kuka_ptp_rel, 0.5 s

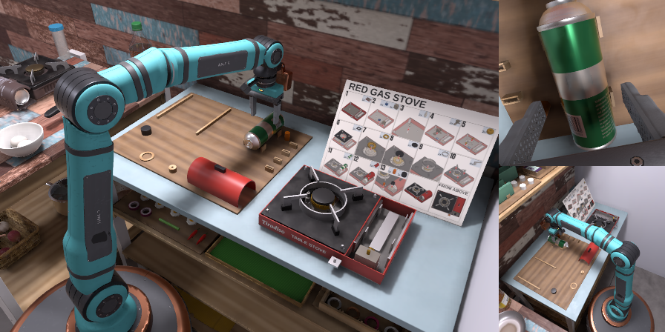R joints 2 8 92 0 79 -12, 742 -25 100, 0 0 -100, -17 99 0, 78. Camera -112 -799 830, 55 54 -64, 70 -71 0

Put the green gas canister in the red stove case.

PTP_REL {A1 -0.02, A2 0.40, A3 1.72, A4 0.00, A5 -2.10, A6 0.02}
